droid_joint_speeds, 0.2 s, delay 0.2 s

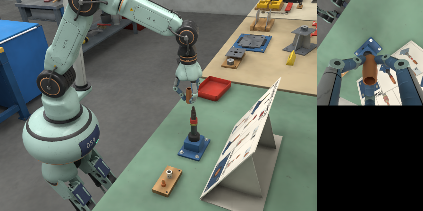R joints -12 21 90 -2 62 2, 499 104 201, 0 -1 -100, 98 19 0, 20, tips 0 -18 145, 15 10 145, -16 9 145. Torso joints 283. Base. Camera 802 -795 803, -36 75 -55, 92 38 -9

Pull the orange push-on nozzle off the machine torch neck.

[-0.20, 0.24, 0.27, -0.08, -0.48, 1.27, 0.96, 0.000, 0.000, 0.000, 0.000, 0.000, 0.000, 0.000, 0.000, 0.000, 0.000, 0.000, 0.000, 0.00]
